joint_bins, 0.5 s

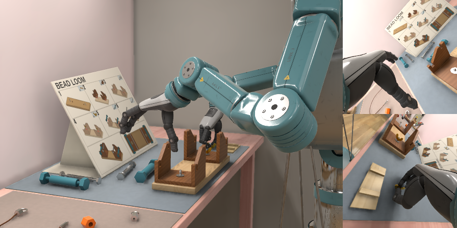R joints 27 43 -36 70 87 -60 -74, 444 -306 -1, 0 0 -100, 35 94 0, 2, tips 18 34 106, 19 57 109, 7 44 68. L joints 4 44 -20 129 17 -63 34, 431 240 153, 21 -4 -98, -96 17 -21, 96, tips 15 24 116, 21 -117 118, 4 -118 119. Torso joints 393. Base. Camera -91 1437 471, 36 -92 -19, -93 -36 0

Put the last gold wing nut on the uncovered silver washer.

128 128 128 128 128 128 128 17 128 122 130 127 134 130 128 128 129 128 128 128 128 128 128 128 255 128 128 128 128 128 128 128 128 128 128 128 128 128
